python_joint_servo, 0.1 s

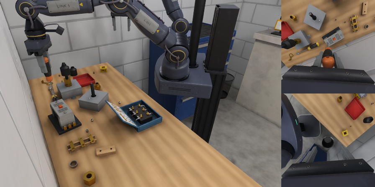R joints -7 27 37 94 -31 81 140, 401 -40 1144, 0 0 -100, 100 5 0, 76. L joints 9 45 -33 41 5 88 -17, 567 478 1103, -1 0 -100, -25 97 0, 33. Torso joints 577. Base. Camera 51 1092 1425, 17 -83 -53, -98 -20 0
right.servo_j([-0.125, 0.473, 0.652, 1.637, -0.539, 1.410, 2.441])
right.gripper.move(0.076)
left.servo_j([0.151, 0.791, -0.576, 0.715, 0.095, 1.538, -0.288])
left.gripper.move(0.033)
torso.move(0.577)
base.move(0.000, 0.000, 0.000)

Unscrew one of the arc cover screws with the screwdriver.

left.servo_j([0.178, 0.776, -0.488, 0.722, 0.028, 1.523, -0.735])
left.gripper.move(0.000)
